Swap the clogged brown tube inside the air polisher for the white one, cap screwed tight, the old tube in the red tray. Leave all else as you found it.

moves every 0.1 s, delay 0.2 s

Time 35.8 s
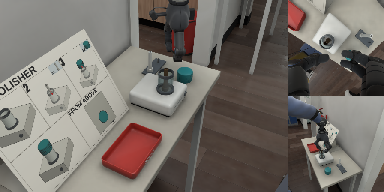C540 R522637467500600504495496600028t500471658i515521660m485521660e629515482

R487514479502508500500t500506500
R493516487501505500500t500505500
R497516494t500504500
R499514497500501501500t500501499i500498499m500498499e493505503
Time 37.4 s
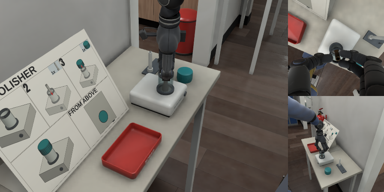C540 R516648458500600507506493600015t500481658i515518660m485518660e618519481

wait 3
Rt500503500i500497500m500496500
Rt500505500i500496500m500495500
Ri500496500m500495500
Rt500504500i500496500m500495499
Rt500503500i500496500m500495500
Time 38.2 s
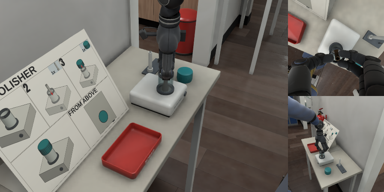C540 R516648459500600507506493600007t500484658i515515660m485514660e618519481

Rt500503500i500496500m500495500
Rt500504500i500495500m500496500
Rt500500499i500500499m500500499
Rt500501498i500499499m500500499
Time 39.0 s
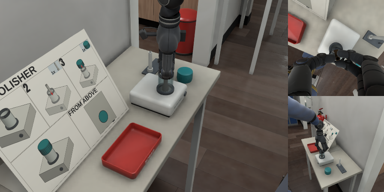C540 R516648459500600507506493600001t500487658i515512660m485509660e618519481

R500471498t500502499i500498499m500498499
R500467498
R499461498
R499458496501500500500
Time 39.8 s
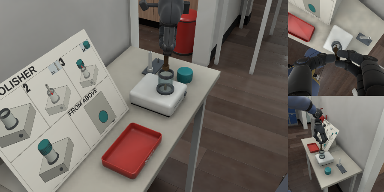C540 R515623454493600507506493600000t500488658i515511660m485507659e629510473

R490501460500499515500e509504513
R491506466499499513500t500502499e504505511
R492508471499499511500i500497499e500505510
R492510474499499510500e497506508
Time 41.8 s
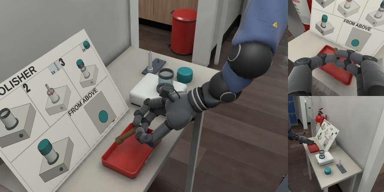C540 R495656401420560506504495600000t500488658i515511660m485506659e595520460

R499508499
R499517499
R500521499
R500519499
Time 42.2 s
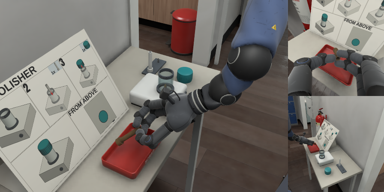C540 R495659401420560506504495600000t500488658i515511660m485506659e592522460

R500514498e488509499
R501512498m500501500e491507500
R501509499500500497500t500499499i500501499m500503500e496505504
R500506500500500492500t500494501i500506500m500510501e501502508
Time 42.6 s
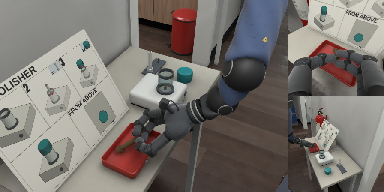C540 R495666401420560506504495600000t500488658i515511660m485506659e587526459

R500504500500500488500t500489502i500510500m500512500e506500510
R501503499500500485500t500490501i500510501m500513501
R503503498500500483500t500494500i500509501m500510500
R505501498500500483500i500507502m500507499
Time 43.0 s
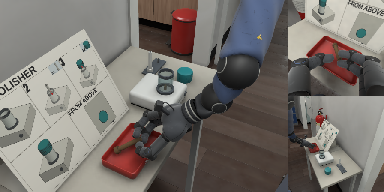C540 R495669401430571506504495600016t500479659i515517659m485518661e588526462

R508500498500500485500i500503501m500502499
R509499499500500488500i500499500m500499500
R507498499500499493500
Rm500498500
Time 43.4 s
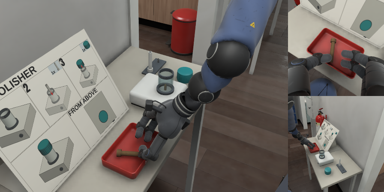C540 R499670401446584506503494600024t500477659i515523660m485524660e590525463

R500499499500500499500
hold
hold
R505487499
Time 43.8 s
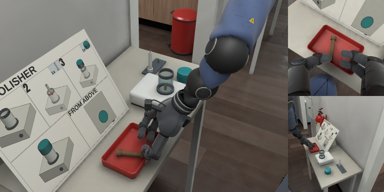C540 R499670401449586506502494600023t500477659i515522660m485522660e591525464

R508475502500500499500t500496500i500504500m500504500e522486503
R509465512500501496500e531484510
R506463524500501492500m500503500e534488517
R503461534500501489500
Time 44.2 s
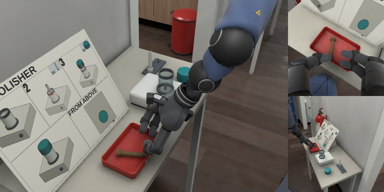C540 R502661403450587506502494600028t500474659i515524660m485524660e598520465

R502462540500501488500
R501467545500502488500
R500473550500502488500e522498515
R499479553500502488500e517500512
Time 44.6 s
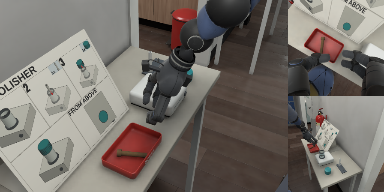C540 R503646420464593507503494600030t500473659i515526660m485525660e612517474

R500485554500501489500e512501510
R500490551500501491500e507501508
R500492546500501492500
R499495536501501494500
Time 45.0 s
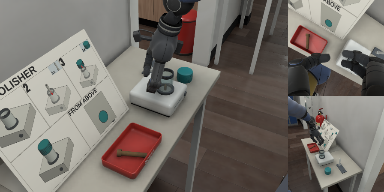C540 R504640442478597506504495600030t500473659i515526660m485525660e619517478

R499497528501501495500
R500498528501501495500
R500497534501501495500
R500498544501501494500
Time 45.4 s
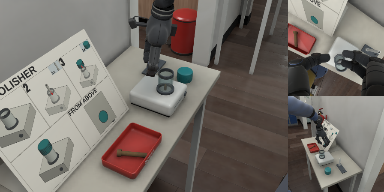C540 R504639456486599506505495600030t500473659i515526660m485525660e619518480

R500500552501501493500
R499503555501501493500
R499507554501501494500
R500513552501501496500
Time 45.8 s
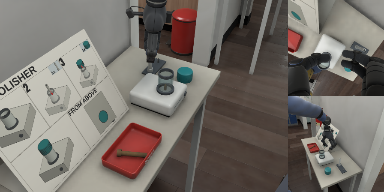C540 R504639477496600506505494600030t500473659i515526660m485525660e617519481

R501519550501501497500e488512509
R501523544
R500524535
R500521521
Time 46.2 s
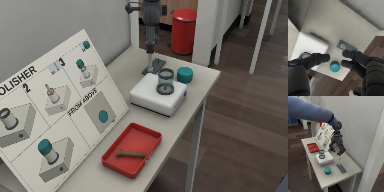C540 R504647498501600506506494600030t500473659i515526660m485525660e612524485

R500517509
R500508501
hold
hold
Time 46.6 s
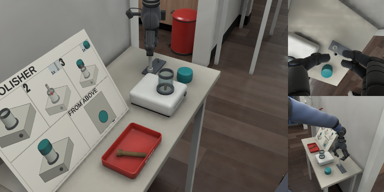C540 R504654505501600506506494600030t500473659i515526660m485525660e611528489

R498505497t500506500i500496500m500496500
R496511497t500507500i500495500m500495500
R496514497i500495500m500495500
R498511498t500503500i500495500m500495500
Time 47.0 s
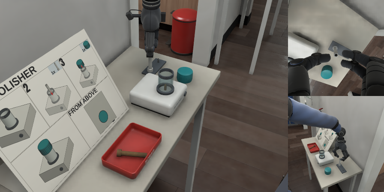C540 R504657504500600507506493600023t500477659i515523660m485523660e610529489

R500506498t500499499i500499499m500499499
Rt500500499i500498500m500498500
hold
Ri500498500m500498500
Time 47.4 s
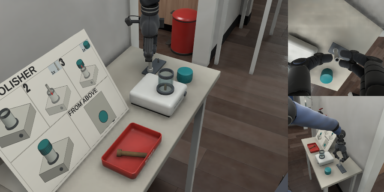C540 R503660504500600507506493600018t500479658i515520660m485519660e609531491

Rt500504500i500495500m500495500
hold
Rt500504500i500495500m500495500
Rt500503500i500495500m500495500
Rt500503500i500495500m500495500
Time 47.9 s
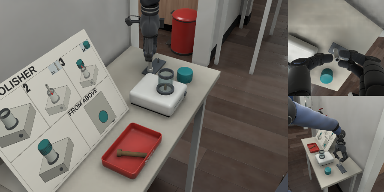C540 R503660504500600507506493600010t500483658i515515660m485515660e609531491

Rt500504500i500495500m500495500
Rt500499500i500495500m500501500
Rt500500499i500500499m500499499
Rt500501499i500501499m500498498
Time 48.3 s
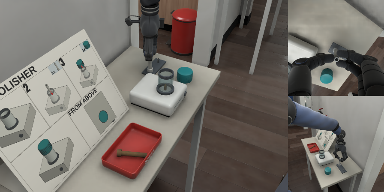C540 R503660504500600507506493600002t500485659i515509660m485511661e609531491

R500497499i500501499
R500489499t500503499i500499500m500497499
R500481499
R500478498
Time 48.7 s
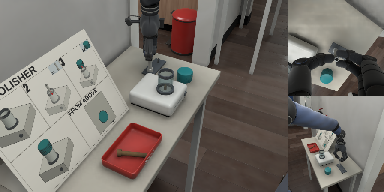C540 R503659504500600507506493600002t500485658i515509659m485511660e609530490

R500481498m500497499
R500488499i500499500
hold
Rm500497499
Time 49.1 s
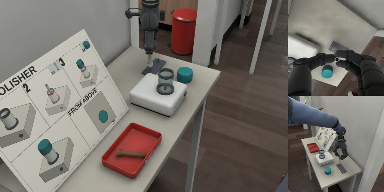C540 R503652504500600507506493600001t500486658i515508659m485510660e611527488

hold
R500497496
R503489487t500503500m500496499
R506480477
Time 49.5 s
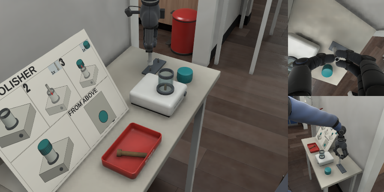C540 R503651504500600507506493600000t500486658i515507659m485510660e611527487

R509470467
R511465459
R512462456
R512462456
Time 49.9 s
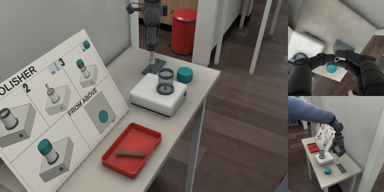C540 R506643494500600507506493600000t500487659i515507659m485510661e616520482

R511465458
R510469461
R508477468e508488483
R507484474e505492487
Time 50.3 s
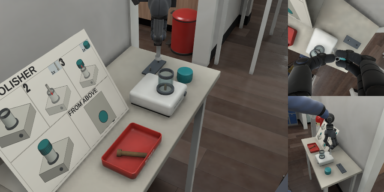C540 R511628477500600507506493600000t500487659i515507659m485510661e623513474

R507493474
R508501471
R507512475
R504521482
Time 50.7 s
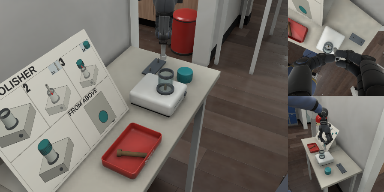C540 R514623465500600507506493600000t500487659i515507659m485510661e626510470

R501528491
R500529496
R500525498
R500519498
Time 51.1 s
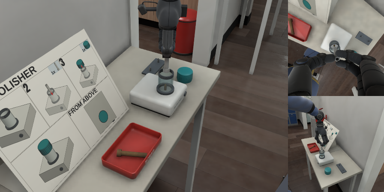C540 R516632460500600507506493600000t500487659i515507659m485510661e623513475

R501509498
R500502499
Ri500499499m500495497
hold
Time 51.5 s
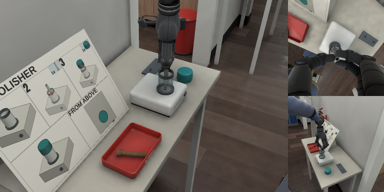C540 R516639459500600507506493600000t500487659i515507659m485510661e621515477

hold
R500501499
R500503499
R500504498
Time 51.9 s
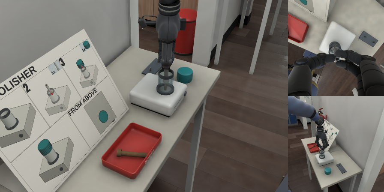C540 R516639460500600507506493600000t500487659i515507658m485510660e621516478

R500505498
R500505498
R500505499
R500504499
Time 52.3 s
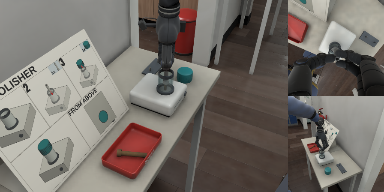C540 R516642460500600507506493600000t500487659i515507658m485510660e620517478

R500505499
R500505498
R500505498
R500505498
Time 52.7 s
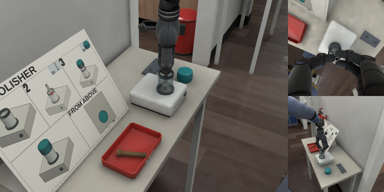C540 R516644460500600507506493600000t500487659i515507658m485510660e619518479

R500505499
R500505499
R500505499
R500505498
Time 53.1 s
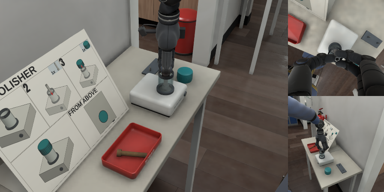C540 R516647460500600507506493600000t500487659i515507658m485510660e618519480

R499504498
R500499499
R500498499
hold
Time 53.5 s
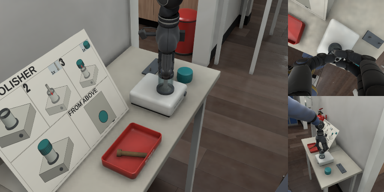C540 R516648459500600507506493600000t500487658i515507658m485509660e617519481

hold
hold
hold
Rt500502499i500500501m500497499
Rt500501499i500500501m500498499
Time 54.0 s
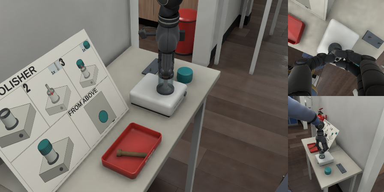C540 R516648460500600507506493600000t500487658i515507659m485509660e617519481

Rt500499500i500501500m500501500
R499499499t500498500i500502499m500502500
Rt500497500i500504499m500503499
R500499499t500496500i500505500m500504500
Rt500491500i500513501m500511500
Rt500488500i500514501m500513500
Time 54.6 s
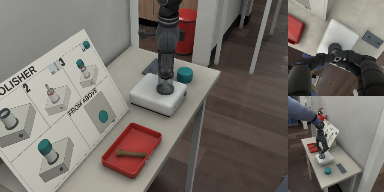C540 R516648460500600507506493600004t500484658i515509658m485512660e617519481

Rt500488501m500509500
Rt500490501i500505501m500504500
hold
Rt500496502
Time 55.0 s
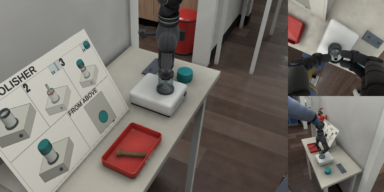C540 R516648460500600507506493600028t500473658i515523659m485524660e618519481

hold
R500499499t500499502
R500499501t500500501
R500499502t500501501
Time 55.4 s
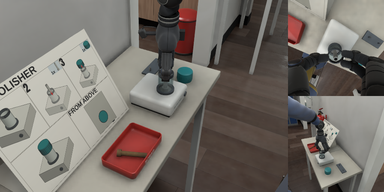C540 R516648460500600507506493600031t500470659i515523660m485524660e618519481

R500499503t500502501
R500499502t500503500
Rt500503500
hold
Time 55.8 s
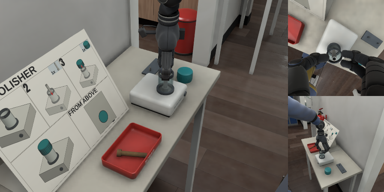C540 R516647461500600507506493600030t500471659i515523660m485524660e618519481

Rt500502500
Rt500499500i500503500m500502500
R501491499t500489501i500511500m500511500
R501479500500499500500t500483510i500519513m500519513
R507471505499496500500t500481515i500518515m500518515
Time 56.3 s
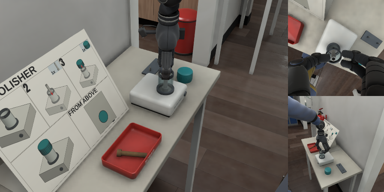C540 R516647461500600507506493600033t500471659i515526660m485526660e619519481

R515472512498492500500t500489512
R520479519498490500500t500496505
R520490521498491500500t500500501
R517499519498493499500t500497501
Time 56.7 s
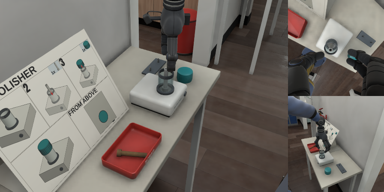C540 R521636466499600504497496600069t500453674i515545675m485544675e629515482

R515505517498494499500t500501499
R515514521499495499500t500501499e512506513
R516525527499496500500e510510518
R516534531499497500500
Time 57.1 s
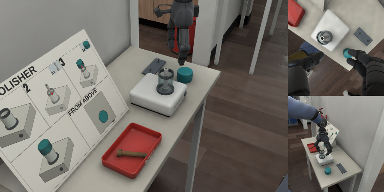C540 R528639475500600501487499599068t500454674i515544675m485544675e636516487

R514539531
R511538527500499500500
R509533522
R508525516501499500500
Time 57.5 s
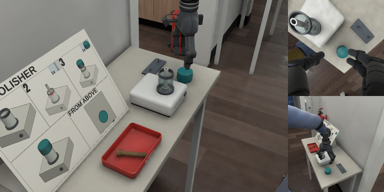C540 R534654488500600499484500599068t500454673i515544675m485544675e638523497

R506517511
R503509506
hold
hold
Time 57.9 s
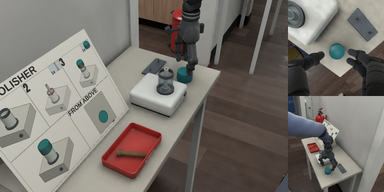C540 R537663494500600500483500599068t500454673i515544675m485544675e638527501

hold
R500507500
R500515502
R500521502e491510508
